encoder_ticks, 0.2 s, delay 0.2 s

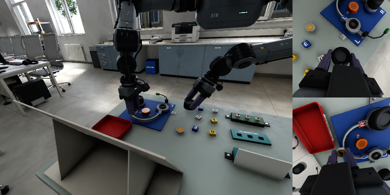R joints 91 46 -120 72 -62 10 -136, 543 -415 79, -1 1 -100, -96 28 1, 30. L joints 53 10 -86 89 -44 -33 72, 410 -171 51, 20 -54 -82, -94 -35 0, 58. Torso joints 482. Base. Camera 992 -205 412, -83 -27 -49, -26 96 -8
3080,2577,679,2864,1346,2161,498,30,2651,2158,1069,3063,1553,1672,2873,58,482,0,0,2048

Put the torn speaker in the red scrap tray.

3016,2433,624,2504,1360,2330,371,21,2650,2158,1069,3063,1553,1672,2873,48,482,0,0,2048
